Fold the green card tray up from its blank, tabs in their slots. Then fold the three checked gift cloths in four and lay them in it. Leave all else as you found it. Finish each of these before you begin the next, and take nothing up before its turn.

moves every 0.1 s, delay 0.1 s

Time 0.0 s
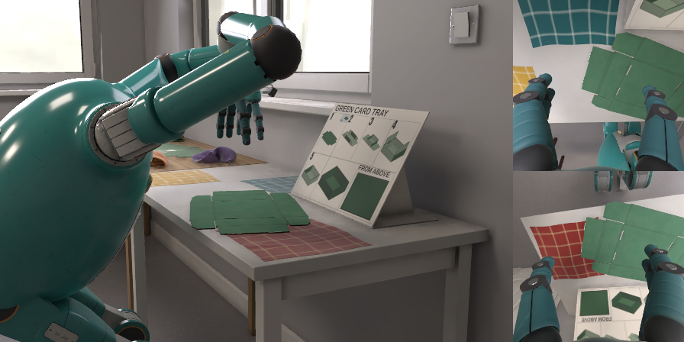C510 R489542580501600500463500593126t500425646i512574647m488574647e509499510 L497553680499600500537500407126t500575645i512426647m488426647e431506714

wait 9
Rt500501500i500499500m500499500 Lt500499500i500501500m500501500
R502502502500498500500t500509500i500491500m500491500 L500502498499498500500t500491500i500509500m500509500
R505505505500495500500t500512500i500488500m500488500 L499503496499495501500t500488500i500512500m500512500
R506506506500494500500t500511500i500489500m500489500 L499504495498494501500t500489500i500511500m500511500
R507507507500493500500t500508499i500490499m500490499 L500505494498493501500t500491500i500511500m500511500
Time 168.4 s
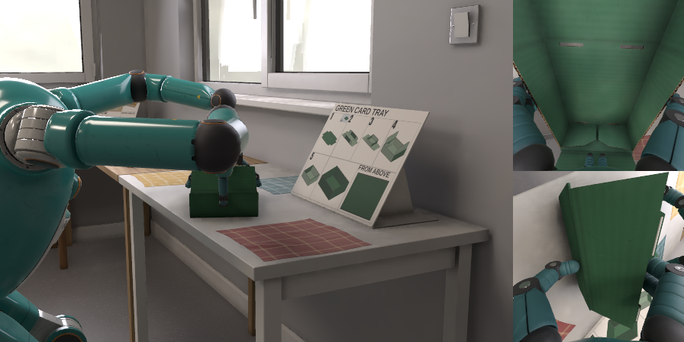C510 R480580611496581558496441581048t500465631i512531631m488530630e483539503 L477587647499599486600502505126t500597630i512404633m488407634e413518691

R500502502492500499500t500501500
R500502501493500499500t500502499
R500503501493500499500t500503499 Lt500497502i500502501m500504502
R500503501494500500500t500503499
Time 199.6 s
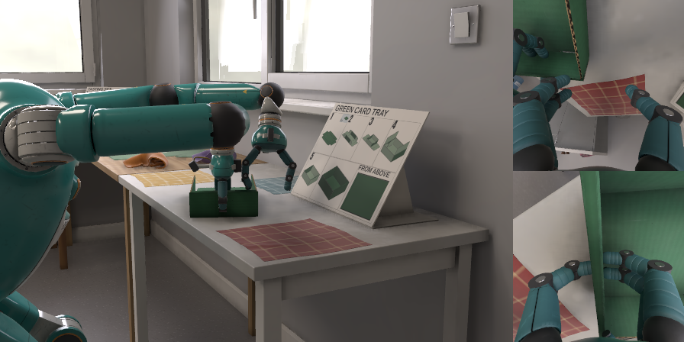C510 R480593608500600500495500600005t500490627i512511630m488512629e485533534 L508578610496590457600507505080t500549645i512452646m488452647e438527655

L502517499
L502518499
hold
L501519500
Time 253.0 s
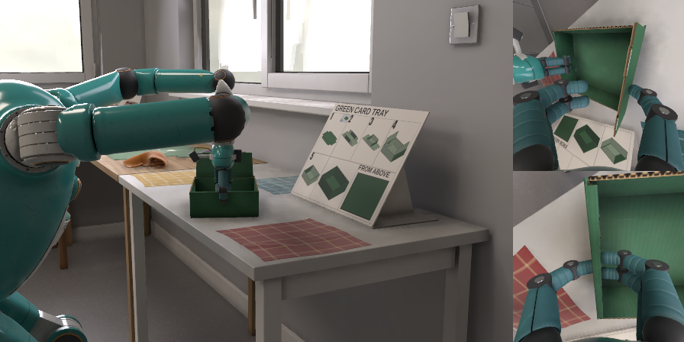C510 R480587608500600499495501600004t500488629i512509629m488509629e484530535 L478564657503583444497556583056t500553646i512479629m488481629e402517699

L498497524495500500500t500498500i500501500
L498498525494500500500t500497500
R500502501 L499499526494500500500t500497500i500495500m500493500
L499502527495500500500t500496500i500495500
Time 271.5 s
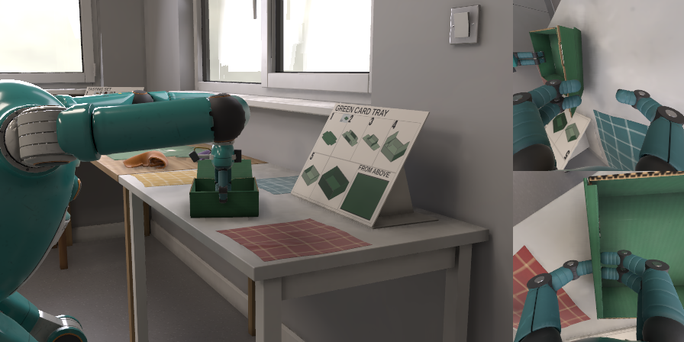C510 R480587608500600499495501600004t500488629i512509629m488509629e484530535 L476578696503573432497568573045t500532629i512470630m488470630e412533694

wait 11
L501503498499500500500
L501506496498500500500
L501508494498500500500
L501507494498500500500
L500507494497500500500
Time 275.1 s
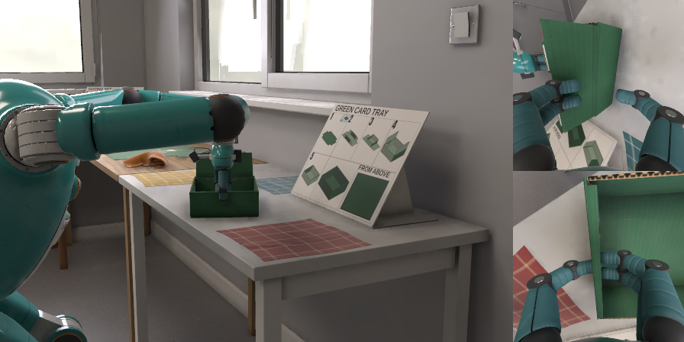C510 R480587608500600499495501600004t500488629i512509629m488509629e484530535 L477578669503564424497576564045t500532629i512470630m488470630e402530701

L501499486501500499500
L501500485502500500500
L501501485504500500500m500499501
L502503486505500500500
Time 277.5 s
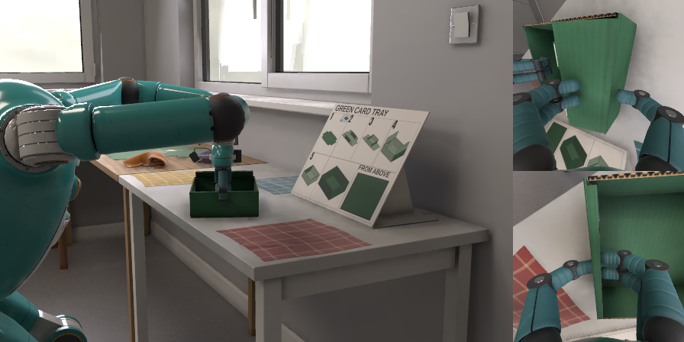C510 R480587608500600499495501600004t500487629i512509629m488509629e484530535 L478581657503582443496557582046t500532629i512468631m488468631e402523700

L501503500503500500500m500503499
L501504500504500501500i500501500
L500505500505500501500
L500505500506501501500
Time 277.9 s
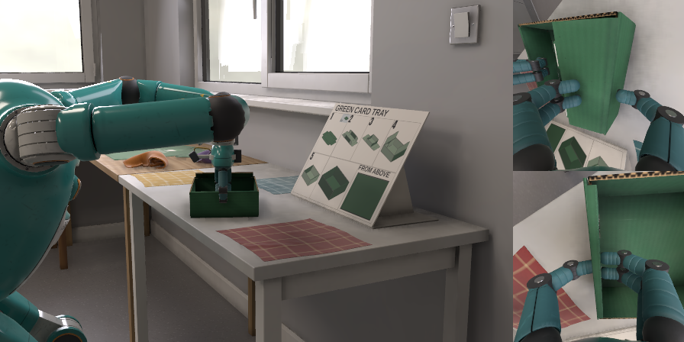C510 R480587608500600499495501600004t500487629i512509629m488509629e484530535 L478582657503585447496553584045t500531629i512468631m488470631e403523699

L501505500506501501500i500502500
L501506500507500500500
L501506500507500500500
L500506500508500501500i500502500
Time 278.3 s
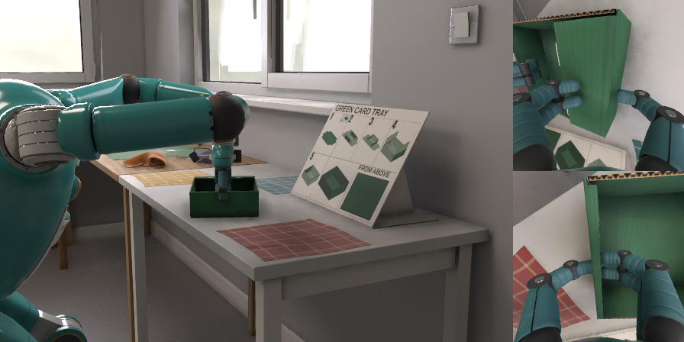C510 R480587608500600499495501600004t500487629i512509629m488509629e484530535 L478584656502589455496545589045t500532629i512469631m488470630e404521698

L500506500508500501500
L500506500508500501500i500502500m500500501
L500506500508500501500m500499501
R500506500 L501505499509500500500
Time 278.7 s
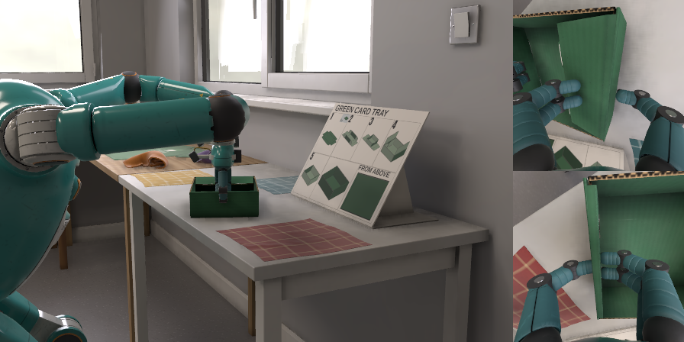C510 R480587608500600499495501600004t500487629i512509629m488509629e484530535 L478586657501594465496535594044t500532629i512470631m488471630e406519697

L501505499509500500500
L501506499509500501500i500501500m500499500
L501506499508500501500m500499500
L501506499508500500500e506492493
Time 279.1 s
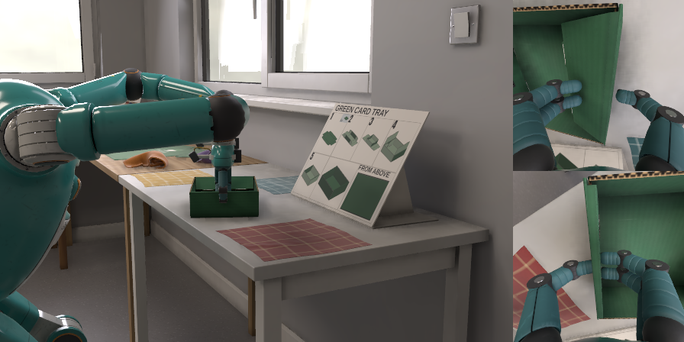C510 R480587608500600499495501600004t500487629i512509629m488509629e484530535 L478588656500597477496523597044t500532629i512471630m488470631e408517695

L500506500508500500500i500499501
L500506501508500500500
L500506501508500501500i500498501
L501506500507500501500i500498502
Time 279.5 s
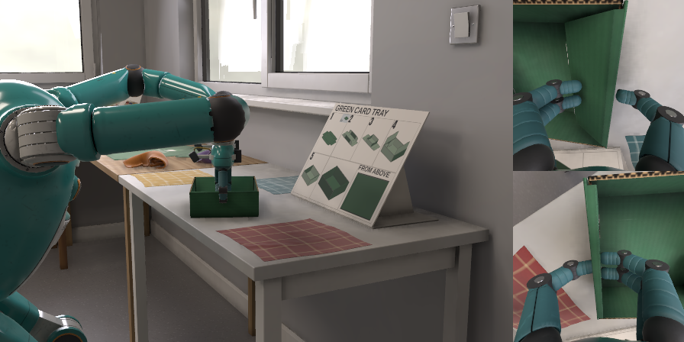C510 R480587608500600499495501600004t500487629i512509629m488509629e484530535 L478589656500599488496512599045t500532629i512471630m488469631e410514692

L501506500506500500500
L500506501506500500500
L500505501506500500500
L500504500505499500500
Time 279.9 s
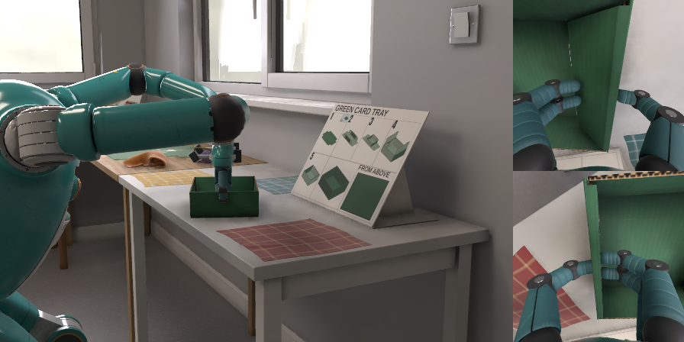C510 R480587608500600499495501600004t500487629i512509629m488509629e484530535 L478591656500600498496502600046t500532629i512469631m488469631e412513690

Lm500501500
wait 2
R500505500t500507498i500493496m500493497
Rt500501500i500499500m500499500 Li500501500
R500504500t500498500i500501500m500501500
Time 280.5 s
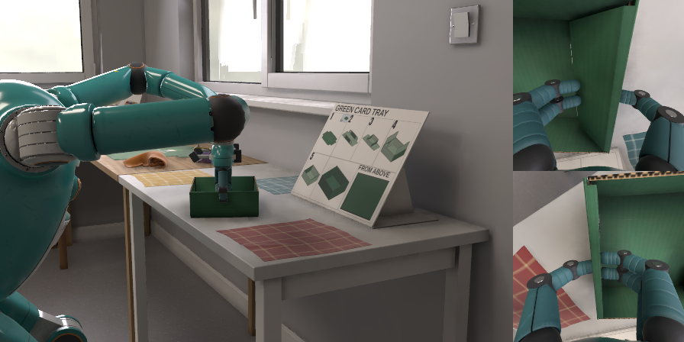C510 R480587608500600499495501600004t500487629i512509629m488509629e484530535 L478591656500600501495499600046t500532629i512469631m488469631e413512689

R500503500t500497500i500503500m500503500
R500499500t500496500i500504500m500504500
R500493500t500492502i500510501m500510501 Li500501500
R500489501t500484502i500518501m500518501
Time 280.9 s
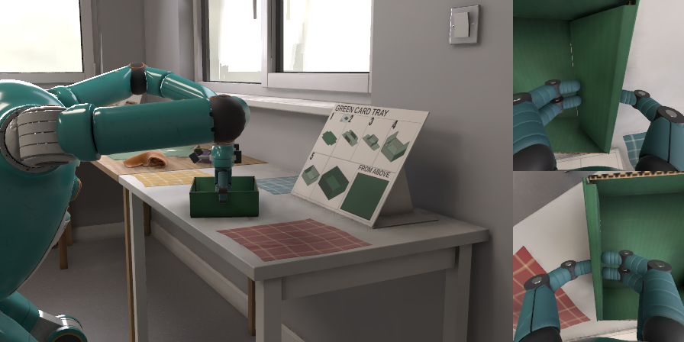C510 R480587608500600498495502600010t500484629i512511629m488511629e484530535 L478592656500600501495499600045t500532629i512469631m488469631e413513689

R500488500t500482505i500524508m500525508 Li500501500
R501487500t500484507i500518508m500519508 Lm500501499
R501486500i500512507m500512507
R500485501
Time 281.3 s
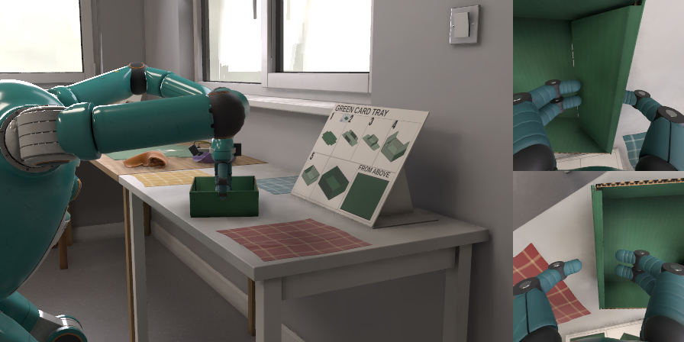C510 R480582608500600499495501600050t500466634i512533636m488534636e484528535 L478592656500600501495499600046t500532629i512469631m488470631e413513689

R500485500t500499501
R500487500 Li500502500
R501488500 Lm500500501
R500489500t500499500
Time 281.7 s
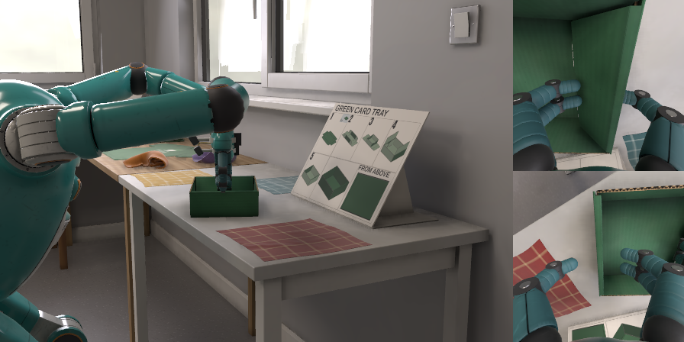C510 R480576608500600499495501600058t500462637i512538639m488538639e484525535 L478592656500600501495499600045t500532629i512469631m488470630e413513689

R500491500 Lm500499501
hold
hold
R500500500
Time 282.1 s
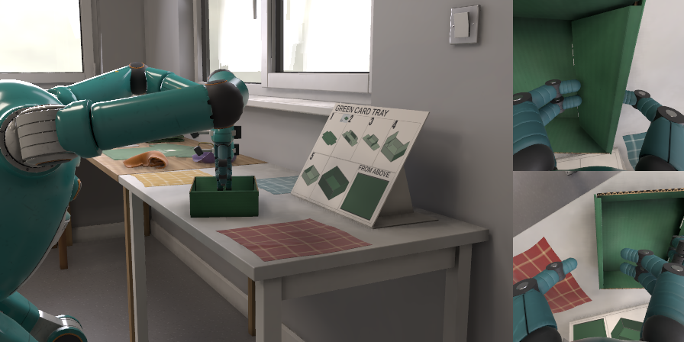C510 R480572608500600499495501600059t500461638i512538639m488538639e483523535 L478592656500600501495499600045t500532629i512469631m488470631e413513689

Lt500500501
Lt500498501m500504500
Lt500498500i500501500m500505500
Lm500501500
Lt500496499i500502499m500502499
Lt500495499i500503499
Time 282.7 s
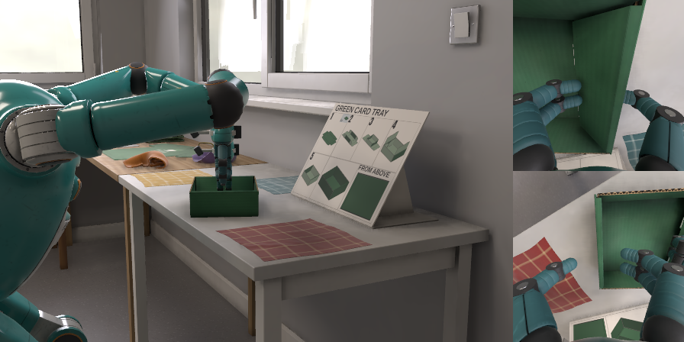C510 R480572608500600499495501600059t500461638i512538639m488538639e483523535 L478592657500600501495499600044t500531630i512470631m488470631e413513689

Lm500503499
Lt500495498i500503499m500503499
L501501500i500504499m500504499
Lt500495498
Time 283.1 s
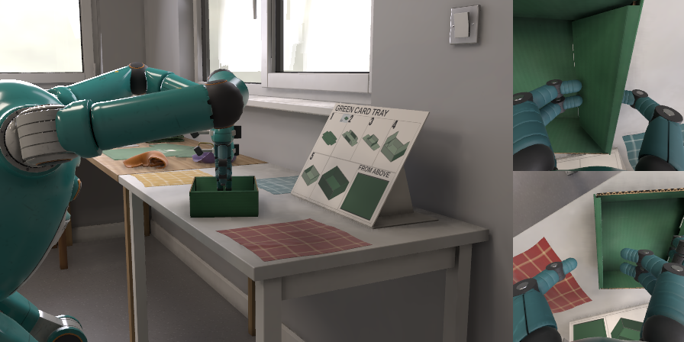C510 R480572608500600499495501600059t500461638i512538639m488538639e483523535 L478592657500600501495499600041t500529630i512471630m488471630e413513689

Li500504499m500504499
Lt500495499i500504499m500504499
Lt500495499i500504499m500504499
Lm500504499
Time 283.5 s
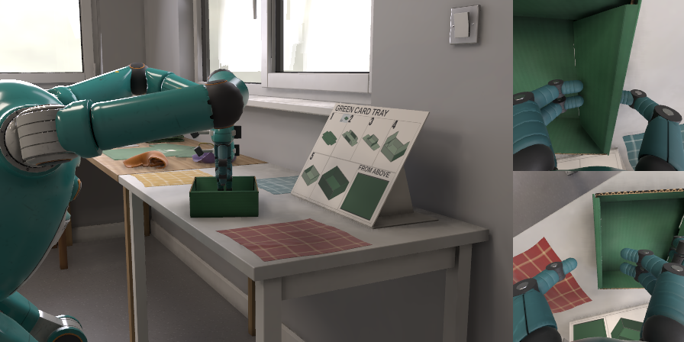C510 R480572608500600499495501600059t500461638i512538639m488538639e483523535 L478592657500600501495499600037t500527629i512473630m488473630e413513689

Lt500495498i500504499m500504499
Lm500504499
hold
Lt500496499i500504500
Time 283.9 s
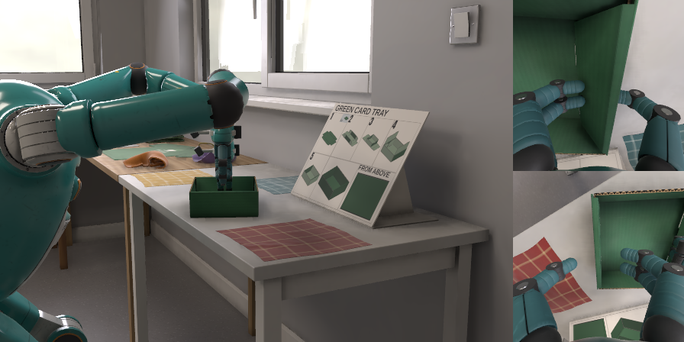C510 R480572608500600499495501600059t500461638i512538639m488538639e483523535 L478592657500600501495499600034t500525629i512475629m488475630e413513689

Lt500495499m500504500
hold
Li500504499
Lt500495498i500504499m500504499
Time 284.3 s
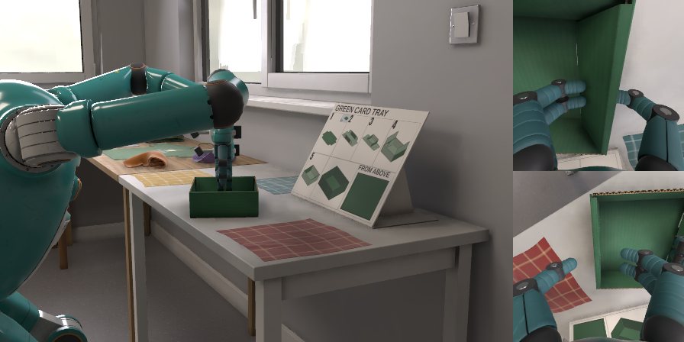C510 R480572608500600499495501600059t500461638i512538639m488538639e483523535 L478592657500600501495499600031t500524629i512476630m488476630e413513689

hold
Li500504499m500504498
Lt500496499m500504499
Lt500496499i500504499m500504499
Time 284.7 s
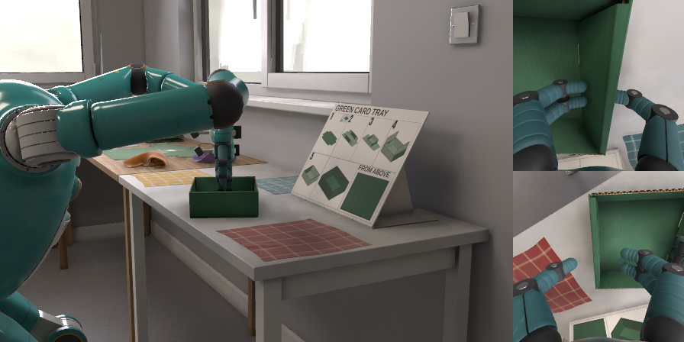C510 R480572608500600499495501600059t500461638i512538639m488538639e483523535 L478592657500600501495499600028t500522628i512478630m488478630e413513689

hold
Lt500495498m500504499
Li500504499
hold
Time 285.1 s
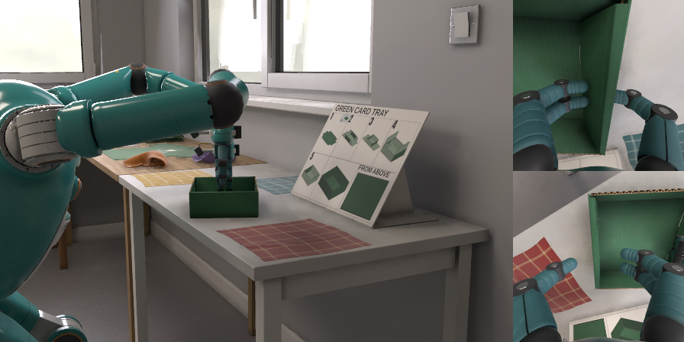C510 R480572608500600499495501600059t500461638i512538639m488538639e483523535 L478592657500600501495499600025t500521629i512479630m488479629e413513689

Lm500504499
hold
Lt500496498i500503499
Lt500495499
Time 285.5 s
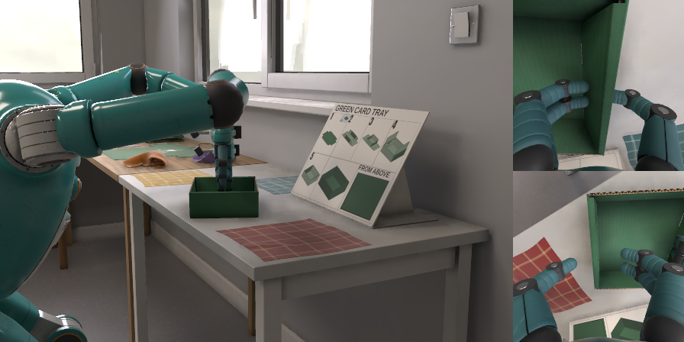C510 R480572608500600499495501600059t500461638i512538639m488538639e483523535 L478592657500600501495499600023t500520628i512480630m488480629e413513689

Li500503499m500504499
Li500504499
hold
Lm500504499
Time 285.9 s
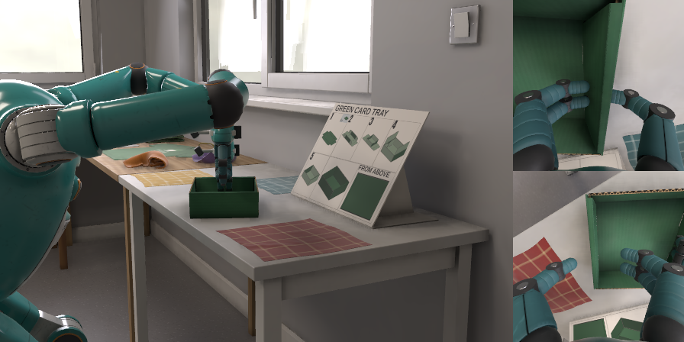C510 R480572608500600499495501600059t500461638i512538639m488538639e483523535 L478592657500600501495499600020t500518629i512481629m488481630e413513689

Lt500496498m500504499
Lt500495498i500504499m500505499
Lt500491496i500507498m500508497
Lt500491495i500508497
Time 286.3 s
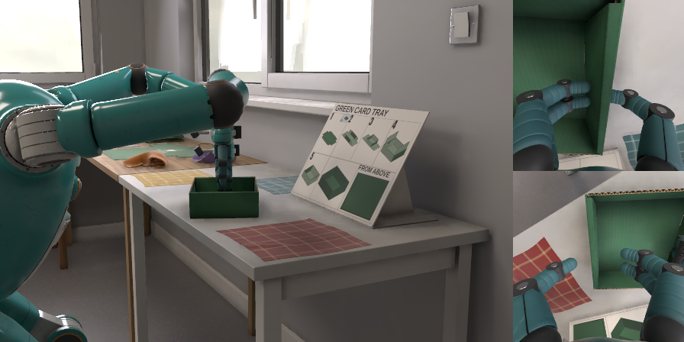C510 R480572608500600499495501600059t500461638i512538639m488538639e483523535 L478592657500600501495499600019t500518629i512482629m488482630e413513689

Lt500490495i500508497m500509496
Li500509497
Lt500490495
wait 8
Lt500485491i500513494m500513494
Lt500482489i500515492m500515492
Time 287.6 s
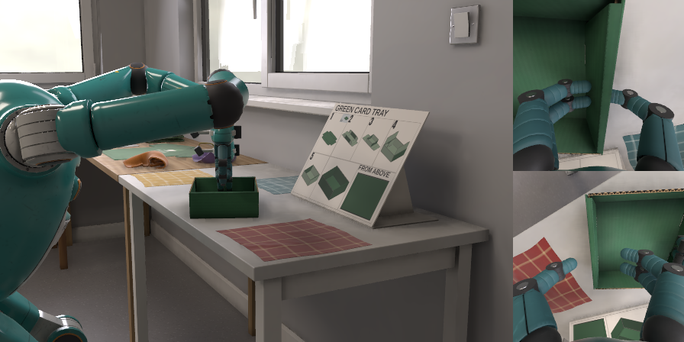C510 R480572608500600499495501600059t500461638i512538639m488538639e483523535 L478592657500600500495500600017t500517629i512483630m488483630e413513689

Lt500481488i500516492m500516492
hold
hold
hold
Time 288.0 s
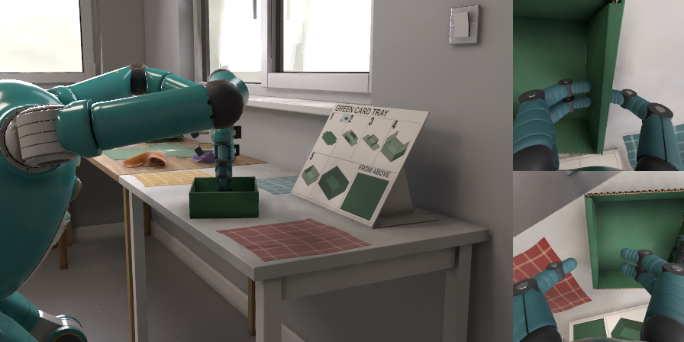C510 R480572608500600499495501600059t500461638i512538639m488538639e483523535 L478592657500600500495500600016t500516629i512483630m488483630e413513689

hold
hold
hold
hold
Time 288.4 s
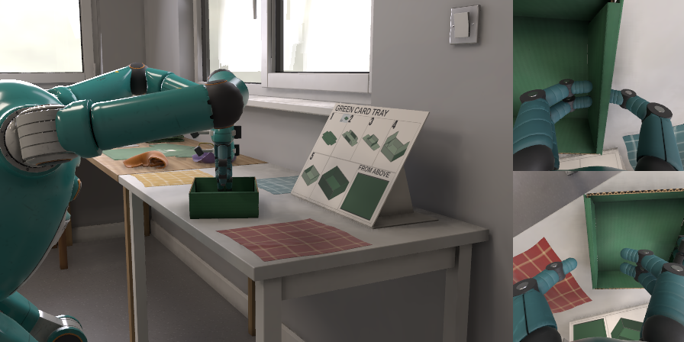C510 R480572608500600499495501600059t500461638i512538639m488538639e483523535 L478592657500600500495500600013t500515629i512485630m488485630e413513689

Lt500482488i500515492m500515492
hold
hold
Lt500486491i500513494m500513494
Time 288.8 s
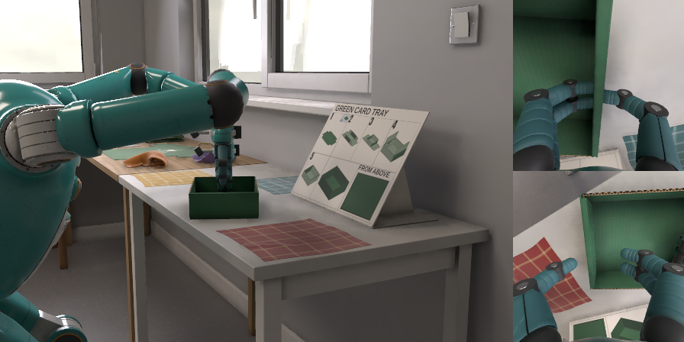C510 R480572608500600499495501600059t500461638i512538639m488538639e483523535 L478592657500600501495499600005t500510627i512489628m488489628e413513689

Lt500485491
Lt500486492i500512495
L500501500t500489494i500509496m500510496
L500502500t500492495i500507497m500507497
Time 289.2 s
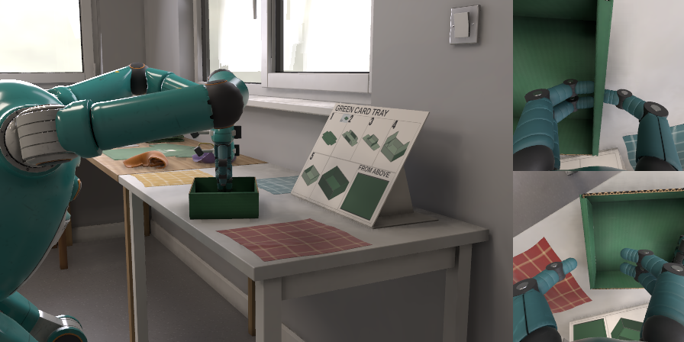C510 R480572608500600499495501600059t500461638i512538639m488538639e483523535 L478592657500600501495499600004t500510628i512489629m488489629e413513689

L500503500t500494496i500505497m500506497
L500504500t500495497i500505498m500505498
L500504500t500496498i500504498
L500505500t500497498i500503499m500504498
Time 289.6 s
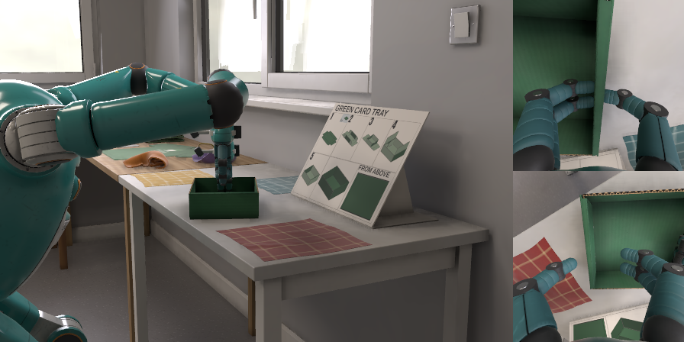C510 R480572608500600499495501600059t500461638i512538639m488538639e483523535 L478592657500600501495499600005t500511628i512489629m488489629e413513689

L499506500t500497499
L499507500m500503499
L500507501500500501500t500497500i500502500
L500507501m500502500
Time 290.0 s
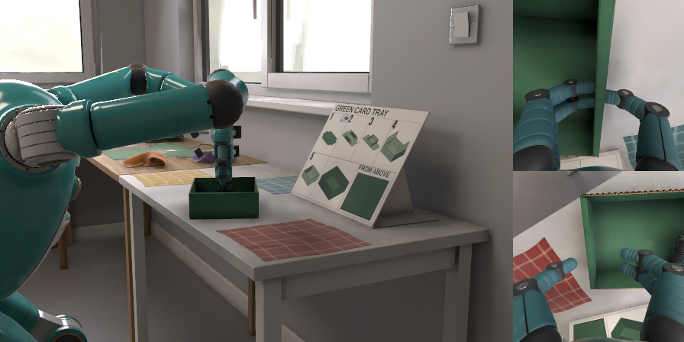C510 R480572608500600499495501600059t500461638i512538639m488538639e483523535 L478593656500600501495499600005t500511627i512489629m488489629e414513689

hold
L499505501
hold
hold
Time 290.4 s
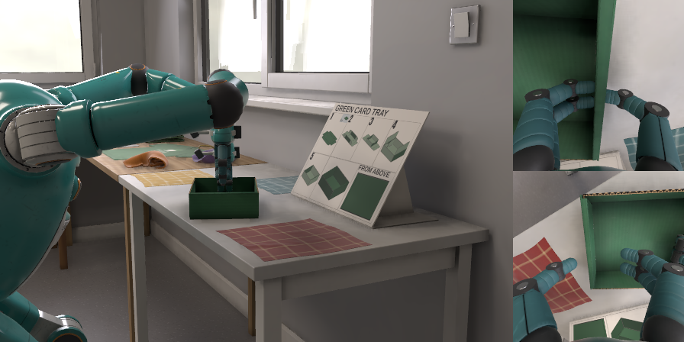C510 R480572608500600499495501600059t500461638i512538639m488538639e483523535 L478594657500600501495499600005t500511628i512489629m488489629e414514689

hold
R503500499500499500500t500493508i500505507m500505507 L498504501500499501500
R505500498500497500500t500491508i500506507m500506507 L497503501500498501500
R506500497500496500500i500508506m500508506 L496503501500496500500
R506500497500496500500i500506503m500505503 L496503501500495500500
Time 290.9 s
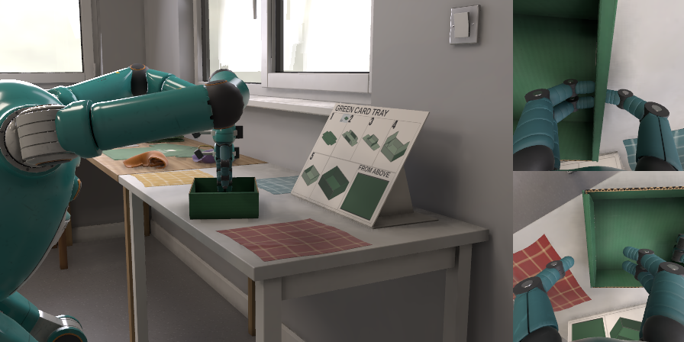C510 R482572608500600499492501600072t500454644i512543645m488544645e484523535 L478594657500600501493499600006t500511628i512489630m488489629e414514689

R507500496500495500500t500498500 L495503502500495500500
R508501495500495500500t500499500 L495503502500495501500
R509500495500495500500 L495502501500494501500
R509500495500494500500e500496494 L495501501500494500500
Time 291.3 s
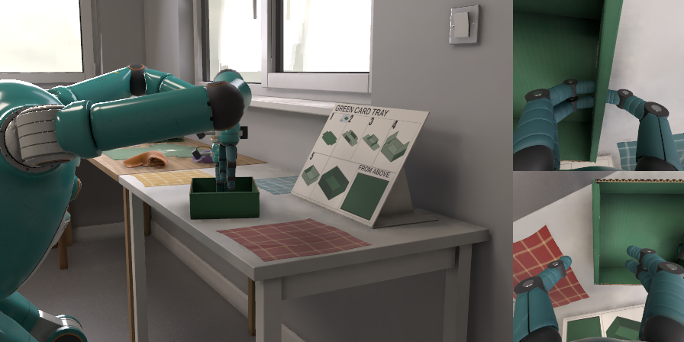C510 R485572606500600499485501599080t500451645i512548647m488548647e484524533 L476594657500600500486499599006t500511628i512489630m488488630e413513690

R509500495500494500500e500496493 L494501502500494500500
R510500495501494500500e501501496 L494502502500493500500i500503499m500504499
R510500495501494501500e501502494 L495501501500493500500
R510499495500494500500e501502496 L495501501500493500500
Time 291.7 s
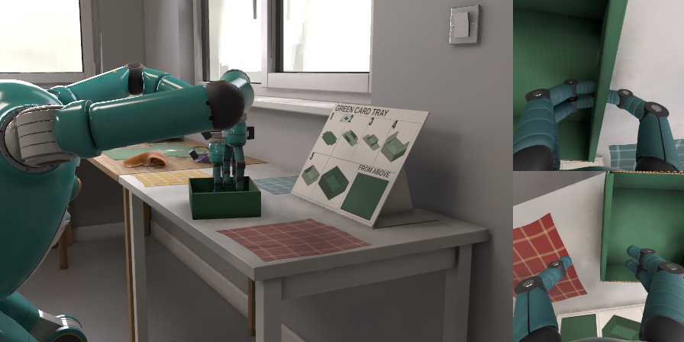C510 R489572604500600499476501597080t500451645i512548647m488548647e484523531 L474594657500600500477500597006t500511629i512489630m488488630e411513691

R509500495500494500500e500501496 L495501501500494501500e497497501
R509501495500494500500 L494501501500494501500
R509498496501494500500 L497499501500494500500
R508502495500495500500 L496501501500494500500t500496499m500505498
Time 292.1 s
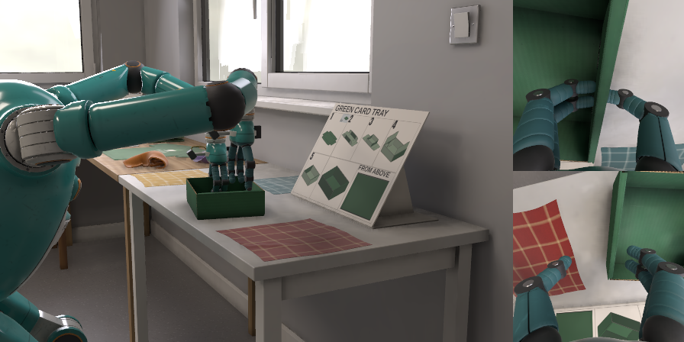C510 R493572601500600500467500594080t500451645i512548647m488548647e484523529 L472594658499600501468499595006t500512629i512489630m488488630e410511691

R508500496500495500500 L496499501500495500500
R507500496500496500500 L496499501500495500500
R506500496500496500500 L497500501500496500500
R505500497500497500500 L498500501500497500500
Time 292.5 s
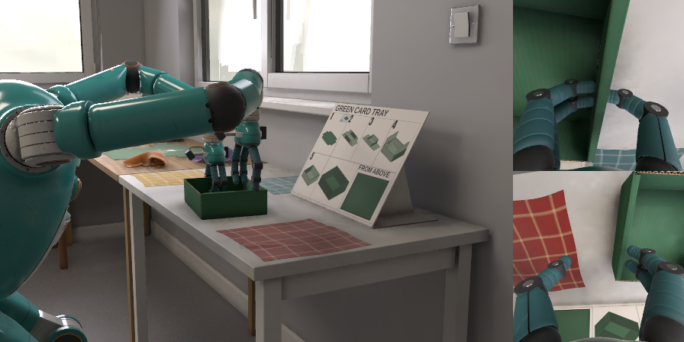C510 R496572600500600500461500592080t500451645i512548647m488548647e485524527 L470594658499600501461499592006t500511629i512489630m488488631e408511692

R503500498
hold
hold
hold
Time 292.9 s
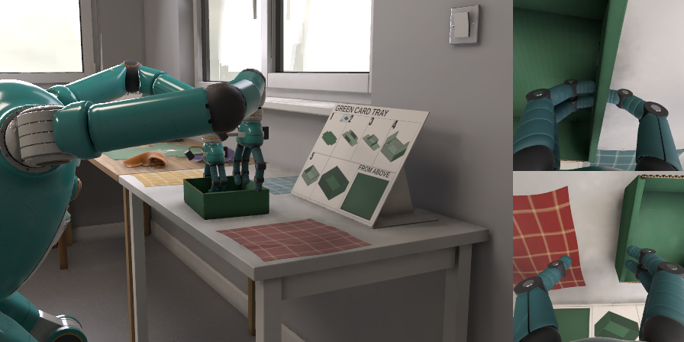C510 R497572599500600500459500591080t500451645i512548647m488548647e485524526 L470594658499600501459499591006t500511630i512489630m488488631e408511693

L500499500t500498499i500501500m500503499
R499500500 L500498500t500500499i500501500m500501500
L500495500t500502500i500498500m500498500
R499501500 L500492500t500503500i500497500m500497500
R498501500 L500491500t500504500i500496500m500496500
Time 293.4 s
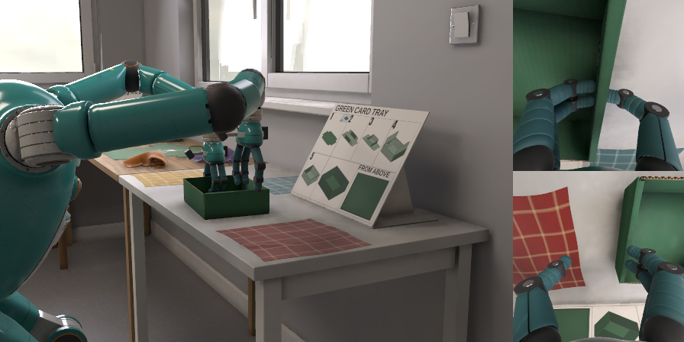C510 R497572599500600500459500591080t500451645i512548647m488548647e485524526 L470593658499600501459499591007t500513630i512489631m488488631e408511693

R498501499500501500500 L500490500t500508500i500492500m500492500
R498500499 L500489500t500515501i500485500m500485500
R498500500500501500500 L500488500t500519503i500478507m500478507
R498500500 L499488500t500519511i500474516m500479514
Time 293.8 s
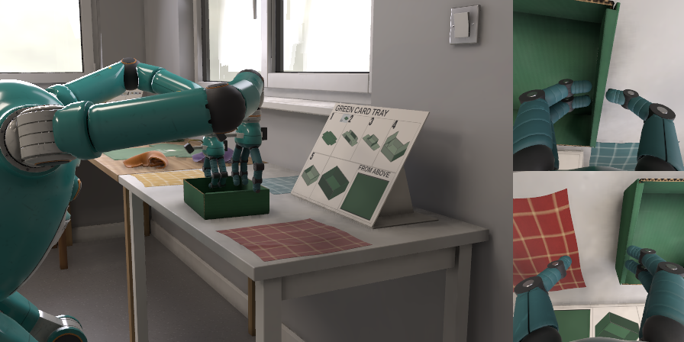C510 R496572599500600500460500591080t500451645i512548647m488548647e485524526 L470589659499600501459499591023t500521630i512481631m488480631e407509693

R498501500500501500500 L499488501t500521514i500479514m500479514
R498501499 L500488501
R498500499 L500488501t500509506i500495503
R498500499500501500500 L499489501i500498501
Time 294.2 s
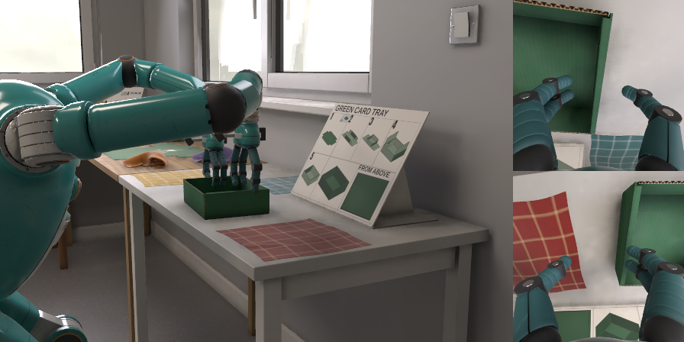C510 R495573599500600500461500592080t500451645i512548647m488548647e485524526 L470583659499600500459499591074t500545643i512454646m488454646e405507693

R498500499 L499489501
R498501500500501500500 L499489502t500501499
R498501500 L499489504500502500500t500501500
R498501499500501500500 L498490507500503500500
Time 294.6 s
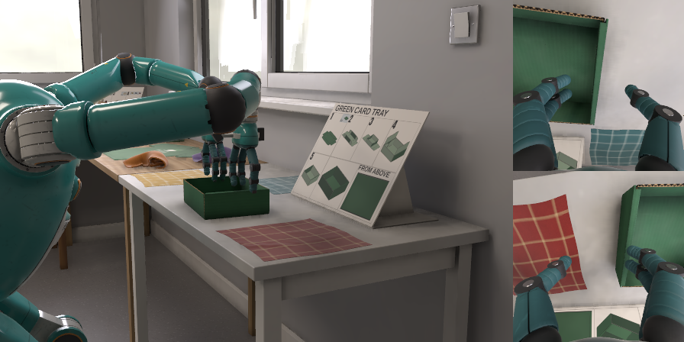C510 R494573598500600500462500592080t500451645i512548647m488548647e485524525 L469579659499600500459499591079t500548646i512452647m488452646e404505693

R498500499 L497491509500503500500
R498500500500501500500 L496494511500503500500
R498500500 L495496511500503499500
R498501500 L495499510
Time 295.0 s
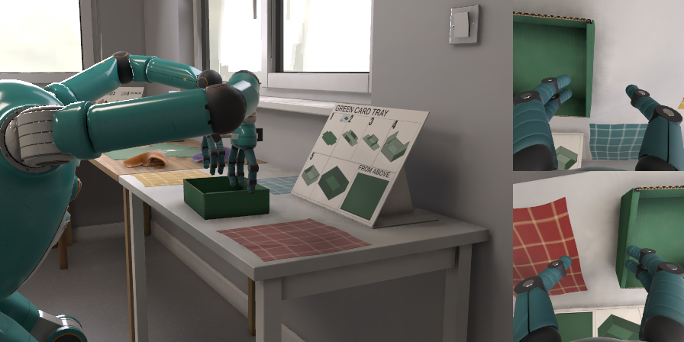C510 R493573598500600500463500593080t500451645i512548647m488548647e485525525 L468575663500600500463499593080t500549646i512452647m488452646e401505695

R498501499500501500500 L496500509
L496502508
R499500499 L496503508
R499500500 L497503507
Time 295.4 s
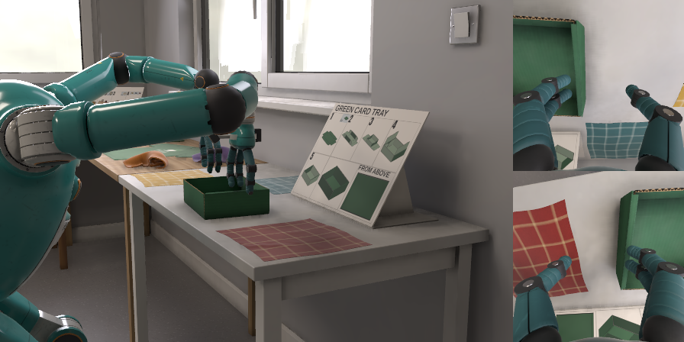C510 R493573598500600500464500593080t500451645i512548647m488548647e485525524 L466574667500600500465500594080t500549646i512452647m488452646e398505697

R499500500 L497503506
R499500500500501500500
L499501501
hold
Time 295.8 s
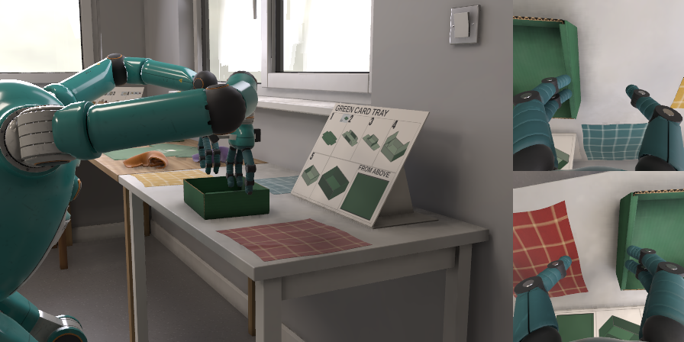C510 R492573598500600500465500594080t500451645i512548647m488548647e485525524 L465576670500600500465500594080t500549646i512452647m488452646e396506698

hold
R500501500 L500501500
R500503500 L500502500
R500504500 L500504500
R500504500 L500504500e501499499
